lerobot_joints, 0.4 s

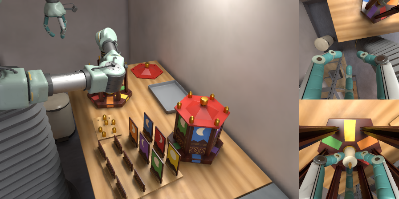R joints 78 13 -77 79 -144 120 28, 550 -36 80, 0 0 -100, -100 9 0, 31, tips 0 -21 146, 21 13 146, -21 13 146. L joints 114 45 -92 107 -112 122 -69, 451 222 283, 0 0 -100, 0 -100 0, 43, tips 0 30 147, 25 -15 147, -25 -15 147. Torso joints 352. Base. Camera 10 -865 713, 57 57 -60, 73 -68 4
{"right_j1.pos": 78.3, "right_j2.pos": 13.4, "right_j3.pos": -77.3, "right_j4.pos": 79.4, "right_j5.pos": -144.2, "right_j6.pos": 120.0, "right_j7.pos": 28.2, "right_grip.pos": 22, "right_thumb_x.pos": 0.0, "right_thumb_y.pos": -20.9, "right_thumb_z.pos": 145.5, "right_index_x.pos": 20.6, "right_index_y.pos": 13.2, "right_index_z.pos": 145.9, "right_middle_x.pos": -20.8, "right_middle_y.pos": 13.1, "right_middle_z.pos": 146.0, "left_j1.pos": 113.9, "left_j2.pos": 44.7, "left_j3.pos": -92.4, "left_j4.pos": 106.9, "left_j5.pos": -112.0, "left_j6.pos": 122.5, "left_j7.pos": -68.9, "left_grip.pos": 31, "left_thumb_x.pos": 0.0, "left_thumb_y.pos": 30.2, "left_thumb_z.pos": 146.8, "left_index_x.pos": 25.5, "left_index_y.pos": -14.7, "left_index_z.pos": 146.9, "left_middle_x.pos": -25.5, "left_middle_y.pos": -14.7, "left_middle_z.pos": 146.9, "t1.pos": 352.2, "forward.pos": 0.0, "left.pos": 0.0, "turn_left.pos": 0.0}

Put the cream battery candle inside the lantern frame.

{"right_j1.pos": 78.3, "right_j2.pos": 13.4, "right_j3.pos": -77.3, "right_j4.pos": 79.4, "right_j5.pos": -144.3, "right_j6.pos": 119.9, "right_j7.pos": 28.3, "right_grip.pos": 32, "right_thumb_x.pos": 0.0, "right_thumb_y.pos": -31.2, "right_thumb_z.pos": 145.7, "right_index_x.pos": 27.5, "right_index_y.pos": 16.3, "right_index_z.pos": 146.0, "right_middle_x.pos": -27.9, "right_middle_y.pos": 17.2, "right_middle_z.pos": 146.2, "left_j1.pos": 113.9, "left_j2.pos": 44.7, "left_j3.pos": -92.4, "left_j4.pos": 106.9, "left_j5.pos": -112.0, "left_j6.pos": 122.5, "left_j7.pos": -68.9, "left_grip.pos": 31, "left_thumb_x.pos": 0.0, "left_thumb_y.pos": 30.2, "left_thumb_z.pos": 146.9, "left_index_x.pos": 25.7, "left_index_y.pos": -15.0, "left_index_z.pos": 147.0, "left_middle_x.pos": -25.8, "left_middle_y.pos": -14.9, "left_middle_z.pos": 147.0, "t1.pos": 352.2, "forward.pos": -0.1, "left.pos": -0.1, "turn_left.pos": 0.0}
